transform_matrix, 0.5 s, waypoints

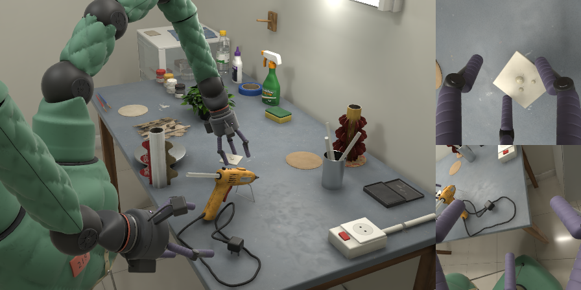R 436 -38 1000, 45 75 -48, 86 -51 1, 102. L 307 609 818, 35 -1 -94, -49 -85 -18, 69. Camera 736 -713 1574, -31 83 -46, 94 35 0
right matrix: 0.241 0.858 0.455 0.436 0.421 -0.514 0.747 -0.038 0.875 0.012 -0.485 1.000; gripper: 0.102
left matrix: 0.795 -0.494 0.353 0.307 -0.525 -0.851 -0.007 0.609 0.304 -0.180 -0.936 0.818; gripper: 0.069

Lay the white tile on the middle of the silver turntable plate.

right matrix: 0.240 0.858 0.455 0.436 0.420 -0.514 0.748 -0.038 0.875 0.012 -0.484 1.000
left matrix: 0.801 -0.484 0.352 0.303 -0.515 -0.857 -0.007 0.609 0.305 -0.176 -0.936 0.826; gripper: 0.060
